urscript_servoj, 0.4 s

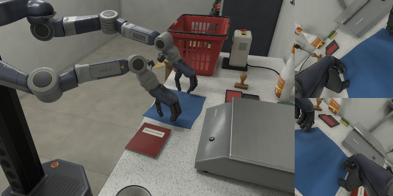R joints -14 79 -55 25 33 -62 36, 719 56 25, 0 0 -100, 100 7 0, 28, tips 15 25 124, 21 68 125, 4 68 125, -12 69 122, -28 71 109. L joints 27 91 -104 37 98 -45 6, 744 272 27, 0 0 -100, -100 8 0, 27, tips 15 -26 124, 21 -68 125, 4 -69 125, -12 -69 122, -28 -71 109. Torso joints 562. Camera 887 -665 550, -28 81 -52, 95 32 -1
servoj([-0.2520, 1.3732, -0.9607, 0.4417, 0.5771, -1.0803, 0.6212]) # right
rq_move(180) # right
set_thumb([0.015, 0.025, 0.124]) # right
set_index([0.021, 0.068, 0.125]) # right
set_middle([0.004, 0.068, 0.125]) # right
set_ring([-0.012, 0.069, 0.122]) # right
set_little([-0.028, 0.071, 0.109]) # right
servoj([0.4717, 1.5842, -1.8195, 0.6507, 1.7113, -0.7854, 0.1095]) # left
rq_move(182) # left
set_thumb([0.015, -0.026, 0.124]) # left
set_index([0.021, -0.068, 0.125]) # left
set_middle([0.004, -0.069, 0.125]) # left
set_ring([-0.012, -0.069, 0.122]) # left
set_little([-0.028, -0.071, 0.109]) # left
set_torso([0.562])

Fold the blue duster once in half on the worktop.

servoj([-0.2546, 1.3541, -0.9619, 0.4347, 0.5679, -1.0577, 0.6279]) # right
rq_move(179) # right
servoj([0.4696, 1.5605, -1.8197, 0.6439, 1.6979, -0.7656, 0.1083]) # left
set_ring([-0.012, -0.070, 0.122]) # left
